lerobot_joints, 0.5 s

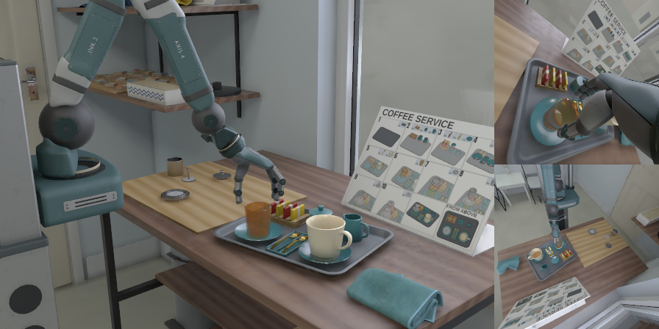R joints 21 19 140 -17 -2, 457 -137 108, 0 -2 -100, 94 -34 0, 75, tips 15 2 124, 21 92 126, 4 92 125. Torso joints 623. Base. Camera -287 -1201 586, 53 79 -29, 83 -56 -2
{"j1.pos": 21.0, "j2.pos": 19.1, "j3.pos": 140.5, "j4.pos": -16.8, "j5.pos": -1.5, "grip.pos": 78, "thumb_x.pos": 15.3, "thumb_y.pos": 1.8, "thumb_z.pos": 124.4, "index_x.pos": 21.4, "index_y.pos": 91.7, "index_z.pos": 125.8, "middle_x.pos": 4.1, "middle_y.pos": 91.9, "middle_z.pos": 125.3, "t1.pos": 623.3, "forward.pos": 0.0, "left.pos": 0.0, "turn_left.pos": 0.0}

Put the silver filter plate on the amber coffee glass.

{"j1.pos": 20.9, "j2.pos": 18.2, "j3.pos": 140.5, "j4.pos": -15.9, "j5.pos": -1.5, "grip.pos": 78, "thumb_x.pos": 15.4, "thumb_y.pos": 1.6, "thumb_z.pos": 124.5, "index_x.pos": 21.3, "index_y.pos": 91.7, "index_z.pos": 125.8, "middle_x.pos": 4.1, "middle_y.pos": 91.7, "middle_z.pos": 125.3, "t1.pos": 623.3, "forward.pos": 0.0, "left.pos": 0.0, "turn_left.pos": 0.0}
